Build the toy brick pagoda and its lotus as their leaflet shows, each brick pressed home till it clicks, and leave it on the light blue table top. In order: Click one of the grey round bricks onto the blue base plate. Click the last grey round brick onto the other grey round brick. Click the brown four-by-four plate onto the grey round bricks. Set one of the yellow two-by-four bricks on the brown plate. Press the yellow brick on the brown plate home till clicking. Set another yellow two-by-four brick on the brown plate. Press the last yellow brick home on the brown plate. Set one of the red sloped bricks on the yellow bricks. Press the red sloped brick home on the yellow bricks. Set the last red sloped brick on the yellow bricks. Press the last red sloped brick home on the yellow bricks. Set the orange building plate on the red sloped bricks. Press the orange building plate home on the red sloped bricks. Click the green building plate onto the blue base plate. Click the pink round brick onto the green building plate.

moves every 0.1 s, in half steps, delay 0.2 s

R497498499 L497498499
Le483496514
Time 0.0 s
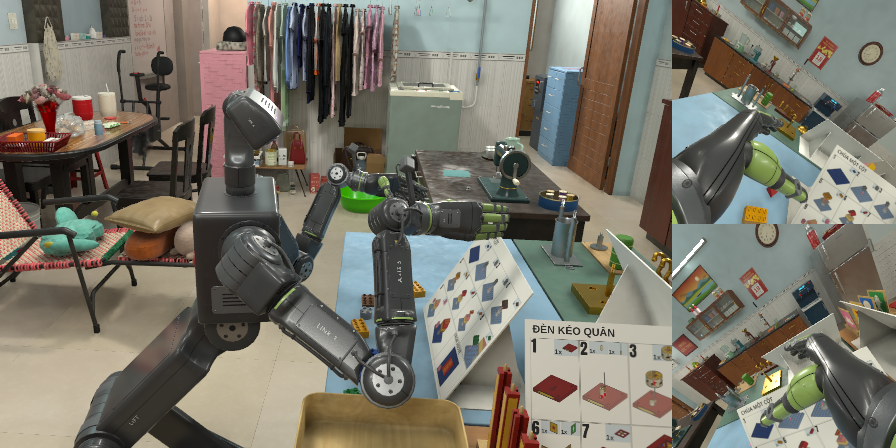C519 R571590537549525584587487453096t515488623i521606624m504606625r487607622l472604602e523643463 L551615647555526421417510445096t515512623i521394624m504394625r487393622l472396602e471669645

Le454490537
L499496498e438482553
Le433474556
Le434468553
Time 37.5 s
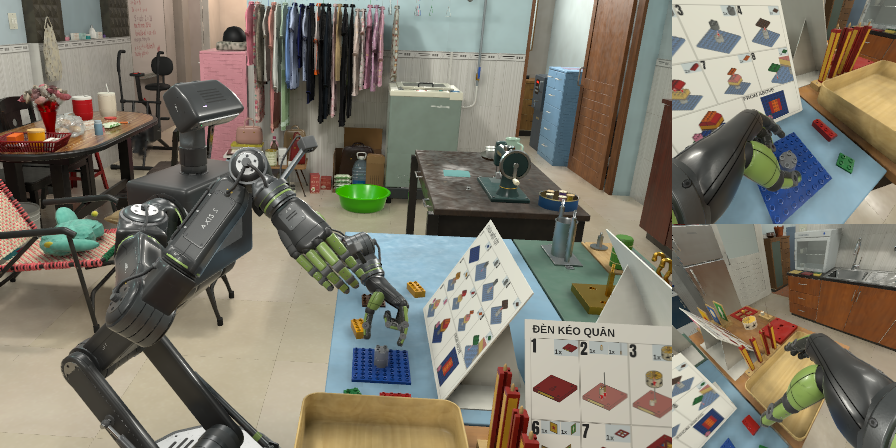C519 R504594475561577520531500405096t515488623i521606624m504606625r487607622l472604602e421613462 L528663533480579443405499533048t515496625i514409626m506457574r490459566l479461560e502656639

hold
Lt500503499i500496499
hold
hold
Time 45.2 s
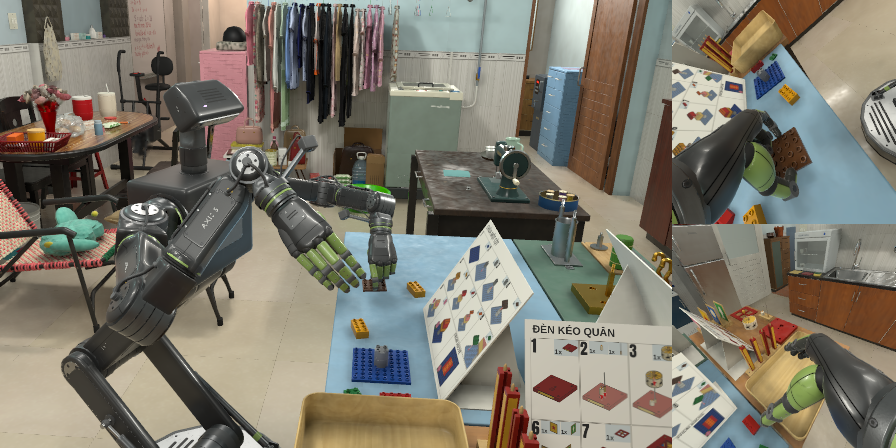C519 R504594475561577520531500405096t515488623i521606624m504606625r487607622l472604602e421613462 L527664607500600501502499600035t516488612i515419612m506456563r489457557l479458552e493629694

L498484398502502499500
L496494395
L494496396e545510408
L494496396
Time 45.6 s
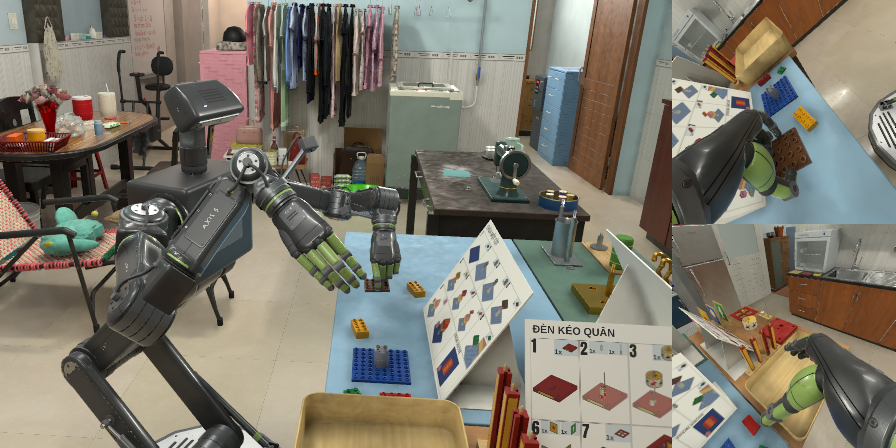C519 R504595475561577520531500405096t515488623i521606624m504606625r487607622l472604602e421613462 L527659586500600503503498600035t516488612i515419612m506456563r489457557l478458552e505635675

L497496396499502498500
L497498396
L497500396502502499500
L495500397
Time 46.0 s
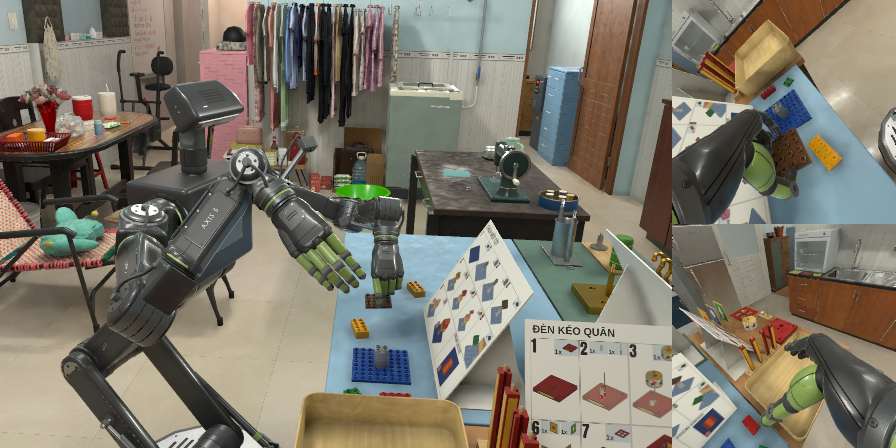C519 R504594475561577520531500405096t515488623i521606624m504606625r487607622l472604602e421613462 L526659563500600503504497600035t516488612i515419612m506456563r489457557l478458552e512636654

L495498402
L497500410
L497502421
L498508439499502498500
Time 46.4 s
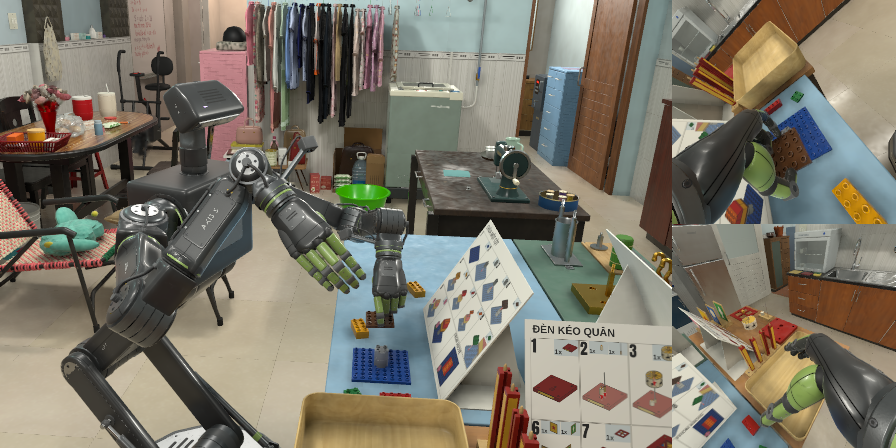C519 R504594475561577520531500405096t515488623i521606624m504606625r487607622l472604602e421613462 L526659542500600504505496600035t516488612i515419612m506456563r489457557l478458552e514634633

L498516460
L499516478
hold
hold
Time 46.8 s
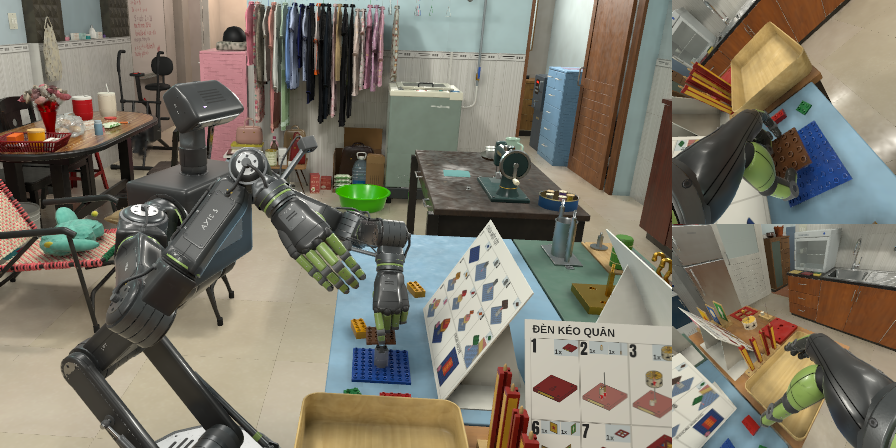C519 R504594475561577520531500405096t515488623i521606624m504606625r487607622l472604602e421613462 L526662531501600505505495600035t516488612i515419612m506456563r489457557l478458552e513634624

hold
L499498503
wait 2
L500498504
hold
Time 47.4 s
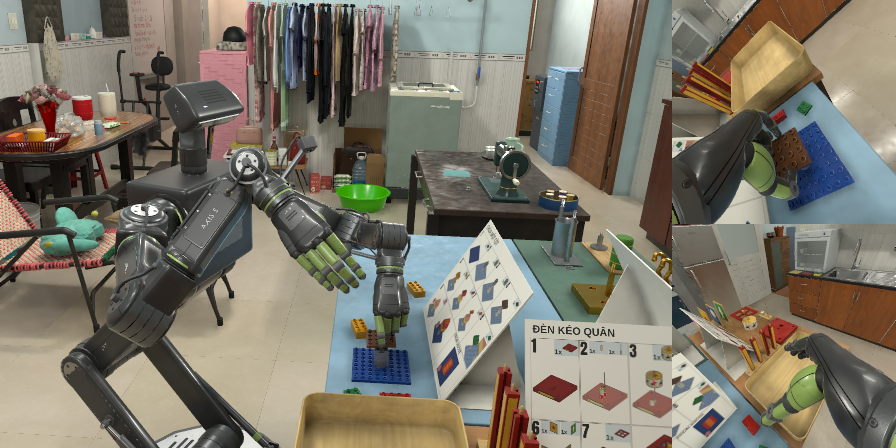C519 R504594475561577520531500405096t515488623i521606624m504606625r487607622l472604602e421613462 L526663531501600504505496600035t516488612i515419612m506456563r489457557l478458552e513634624

hold
hold
L503506505498500505500t499482496m500499500r500500499l500500499
L507516508496502509500
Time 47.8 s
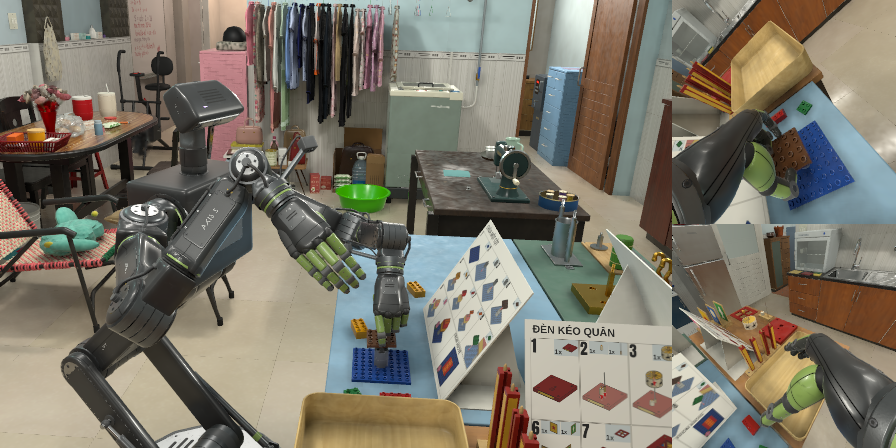C519 R504594475561577520531500405096t515488623i521606624m504606625r487607622l472604602e421613462 L526663531501600504505496600035t516488612i515419612m506456563r489457557l478458552e513634624

L506520510498502508500
L504518507498502505500
L499508503499500503500
L498502501
